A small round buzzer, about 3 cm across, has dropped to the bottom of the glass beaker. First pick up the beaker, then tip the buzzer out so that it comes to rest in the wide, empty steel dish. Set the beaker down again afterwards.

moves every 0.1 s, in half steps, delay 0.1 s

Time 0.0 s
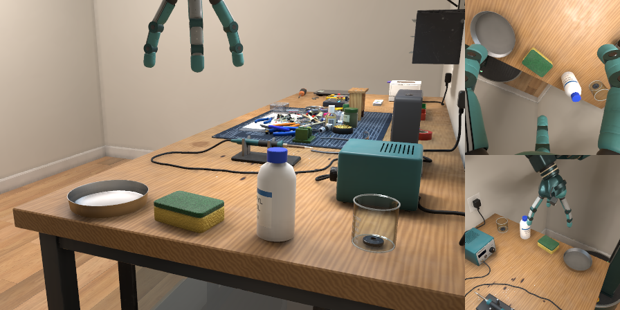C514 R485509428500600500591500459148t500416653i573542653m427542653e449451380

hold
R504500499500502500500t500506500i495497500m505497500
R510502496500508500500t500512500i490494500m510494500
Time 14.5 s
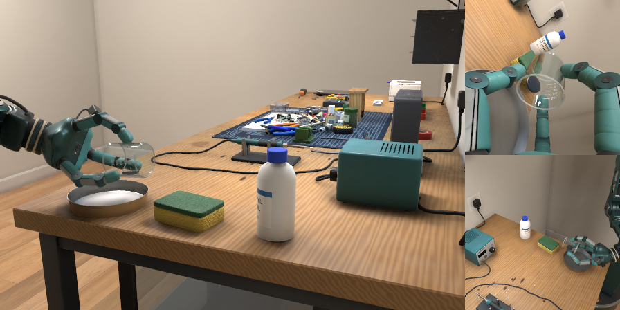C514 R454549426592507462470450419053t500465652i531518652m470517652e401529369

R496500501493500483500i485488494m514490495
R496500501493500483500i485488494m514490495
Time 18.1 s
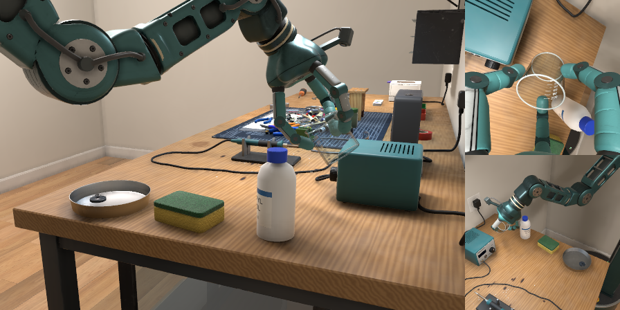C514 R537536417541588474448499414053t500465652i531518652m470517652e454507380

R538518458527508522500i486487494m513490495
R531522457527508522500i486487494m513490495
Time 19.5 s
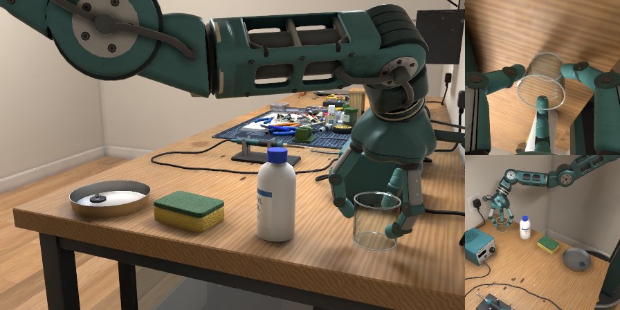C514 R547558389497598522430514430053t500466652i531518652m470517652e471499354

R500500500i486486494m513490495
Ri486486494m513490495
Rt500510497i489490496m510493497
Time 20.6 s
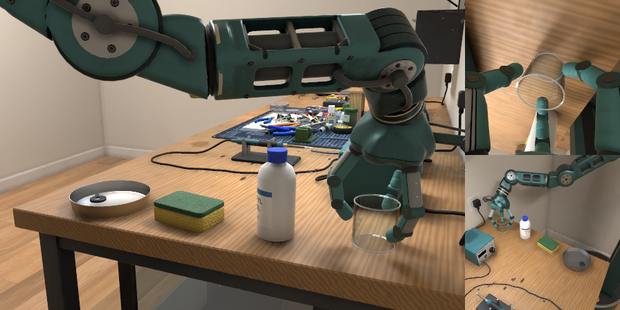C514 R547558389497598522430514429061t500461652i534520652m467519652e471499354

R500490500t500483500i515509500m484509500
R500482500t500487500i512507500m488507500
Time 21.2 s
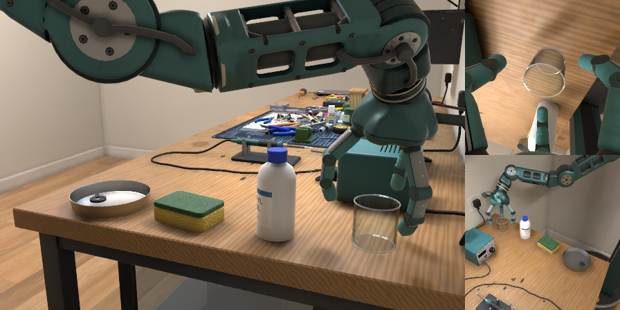C514 R547549388497598522430514430104t500439652i553530653m448530652e471499354

R486418496
R479422494
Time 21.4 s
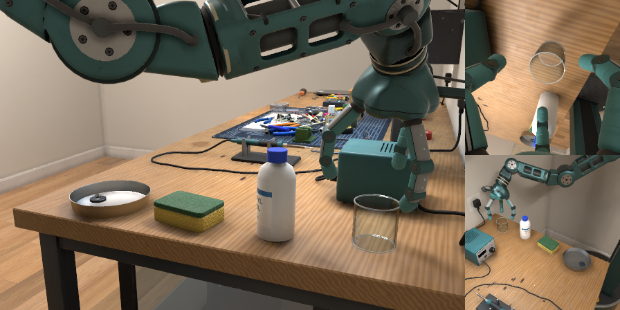C514 R546540388497598522430514430105t500439652i553530653m448530652e471499354

R471438491
R468456491
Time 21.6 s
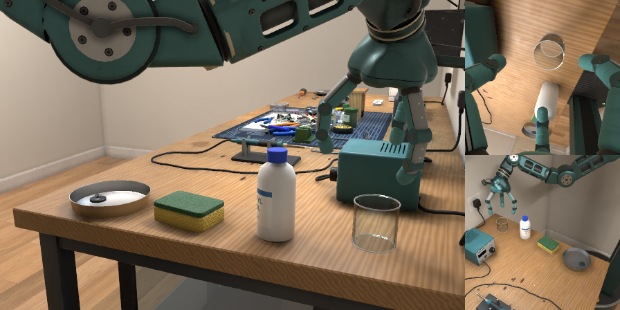C514 R543532387498598522430514430105t500439652i553530653m448530652e470500354

R476472494
R486484496
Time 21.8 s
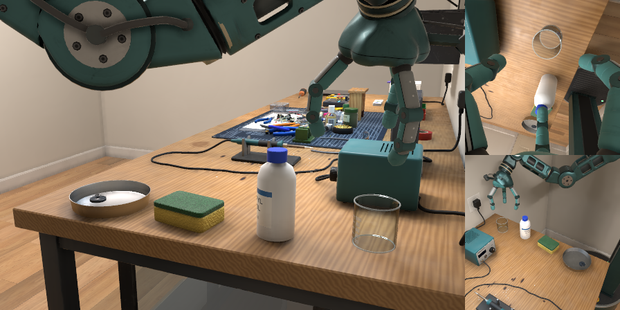C514 R540528387498598522430514430105t500439652i553530653m448530652e469501354

R493494498
hold
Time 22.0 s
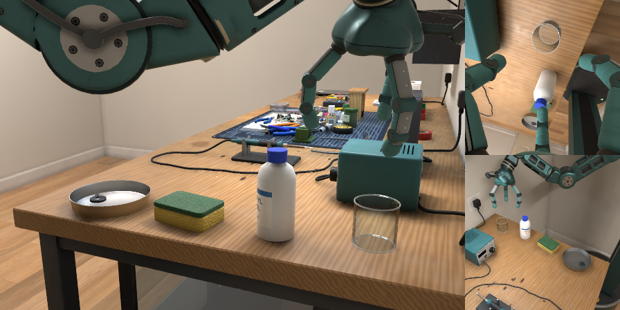C514 R539527386498598522430514430105t500439652i553530653m448530652e469501354

hold
hold
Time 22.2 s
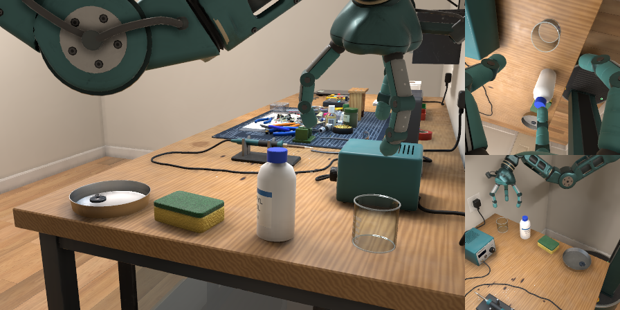C514 R538527386497598522430514430105t500439652i553530653m448530652e469502353

hold
hold
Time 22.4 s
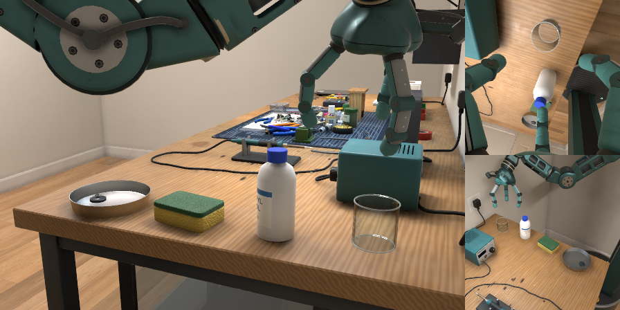C514 R539527386497598522430514430105t500439652i553530653m448530652e469501353

hold
hold
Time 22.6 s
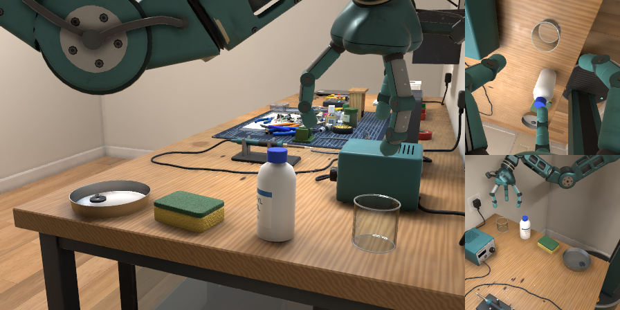C514 R539527386497598522430514430105t500439652i553530653m448530652e469501353

hold
hold
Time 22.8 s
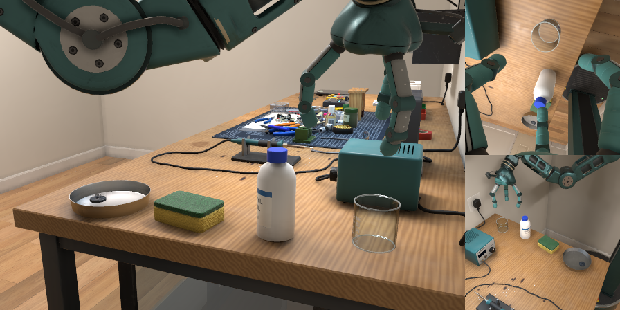C514 R539527386497598522430514430105t500439652i553530653m448530652e469501353

done
